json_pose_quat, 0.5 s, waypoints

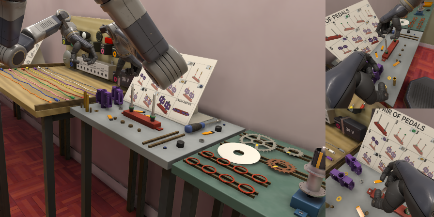R 436 84 163, -4 32 -95, 99 11 0, 13, tips 18 27 106, 18 67 108, 7 44 74, -10 40 65, -21 39 59. L 364 266 188, -31 -35 -88, -74 67 0, 18, tips 17 -24 106, 17 -70 108, 6 -43 75, -10 -40 66, -21 -39 60. Base. Camera -260 -757 390, 72 63 -30, 68 -73 9
{"right": {"position": [0.436, 0.084, 0.163], "rotation": [0.123, -0.657, -0.735, -0.110], "gripper": 0.013, "thumb": [0.018, 0.027, 0.106], "index": [0.018, 0.067, 0.108], "middle": [0.007, 0.044, 0.074], "ring": [-0.010, 0.040, 0.065], "little": [-0.021, 0.039, 0.059]}, "left": {"position": [0.364, 0.266, 0.188], "rotation": [0.220, 0.394, -0.887, 0.099], "gripper": 0.018, "thumb": [0.017, -0.024, 0.106], "index": [0.017, -0.070, 0.108], "middle": [0.006, -0.043, 0.075], "ring": [-0.010, -0.040, 0.066], "little": [-0.021, -0.039, 0.060]}, "base": [0.000, 0.000, 0.000]}

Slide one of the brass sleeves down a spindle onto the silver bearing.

{"right": {"position": [0.372, 0.173, 0.133], "rotation": [0.105, -0.660, -0.738, -0.095], "thumb": [0.017, 0.027, 0.106], "middle": [0.006, 0.043, 0.074], "ring": [-0.010, 0.040, 0.066]}, "left": {"ring": [-0.010, -0.041, 0.067]}}
